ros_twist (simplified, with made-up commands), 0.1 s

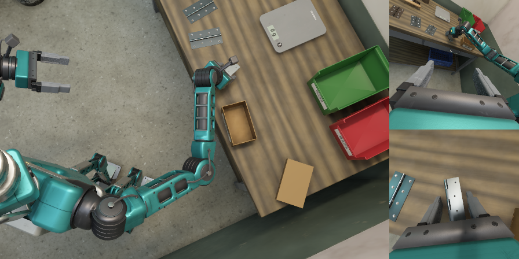R 631 -364 18, 50 -25 -83, -44 -90 0, 58. L 366 64 271, 35 -79 -50, -78 -54 32, 94. Camera 228 -395 1106, 14 6 -99, 36 -93 0

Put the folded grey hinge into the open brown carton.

right_twist: {linear: {x: 0.000, y: 0.000, z: 0.000}, angular: {x: 0.00, y: 0.00, z: 0.00}}
right_gripper: {position: 0.030}
left_twist: {linear: {x: 0.000, y: 0.000, z: 0.000}, angular: {x: 0.00, y: 0.00, z: 0.00}}
left_gripper: {position: 0.094}
